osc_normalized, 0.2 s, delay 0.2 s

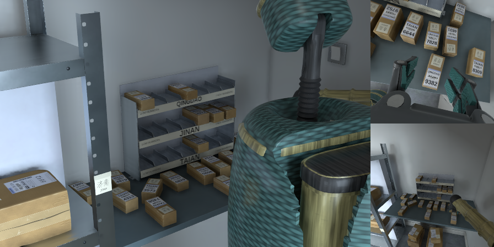R 739 -449 137, 46 6 -88, 14 -99 0, 74. Base. Camera -758 665 910, 85 -40 -35, -43 -90 -1

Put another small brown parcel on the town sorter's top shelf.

[-0.093, -0.055, -0.046, 0.000, 0.000, 0.000, -0.33, 0.000, 0.000, 0.000]
